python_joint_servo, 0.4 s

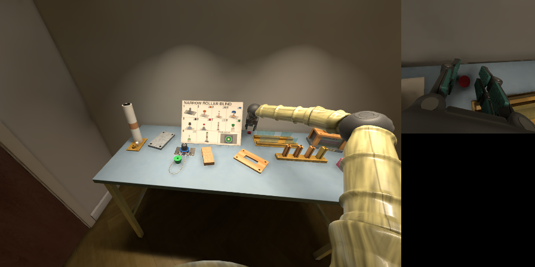R joints 108 52 56 75 74 57 67, 958 -583 59, 44 -32 -84, -59 -81 0, 43. Torso joints 611. Head -11 34. Camera 137 -18 608, 81 -16 -56, -19 -98 0
arm.servo_j([1.887, 0.912, 0.970, 1.316, 1.300, 0.996, 1.176])
arm.gripper.move(0.043)
torso.move(0.611)
head.move(-0.191, 0.592)

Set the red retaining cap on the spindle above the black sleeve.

arm.servo_j([1.880, 0.910, 0.969, 1.311, 1.298, 0.989, 1.178])
